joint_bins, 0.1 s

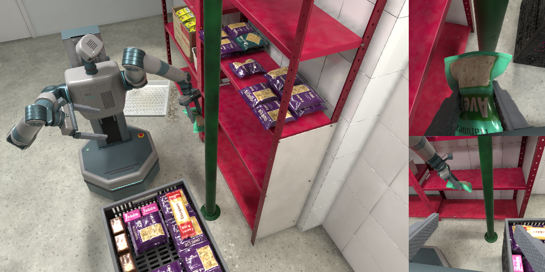R joints 103 19 -48 64 -58 97 -18, 616 -12 538, -16 78 -60, 97 2 -23, 128. L joints 139 -8 114 140 93 51 -110, 402 497 199, 38 14 -91, 36 -93 1, 48. Torso joints 387. Camera 1693 59 1499, -64 24 -73, 36 93 -1

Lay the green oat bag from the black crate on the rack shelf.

128 128 128 128 128 128 128 255 125 135 125 127 137 126 129 93 128
